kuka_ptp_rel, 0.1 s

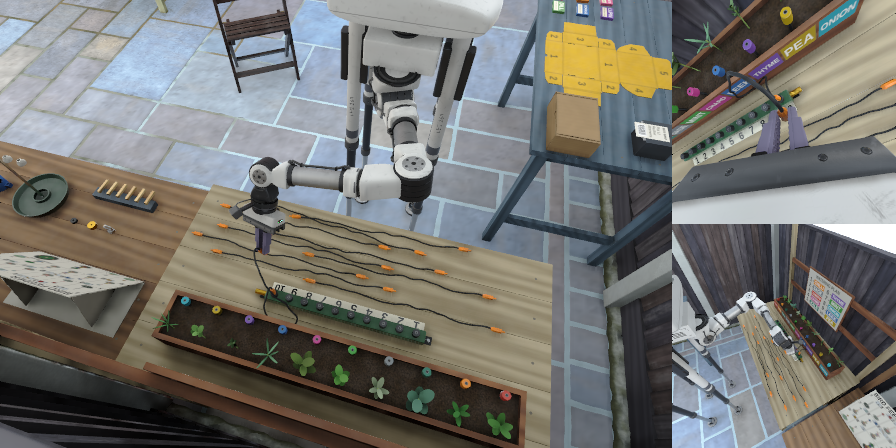R joints -24 103 92 112 -68 -84 -72, 748 -240 198, 54 2 -84, -26 -95 -19, 12. Torso joints 665. Base. Camera 1146 114 1151, -48 -16 -86, -29 96 -2

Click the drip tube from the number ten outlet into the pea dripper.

PTP_REL {A1 3.08, A2 -0.47, A3 1.04, A4 -2.24, A5 2.77, A6 0.02, A7 -4.09}
GRIP(0.0)
SET_torso({t1 1.6})
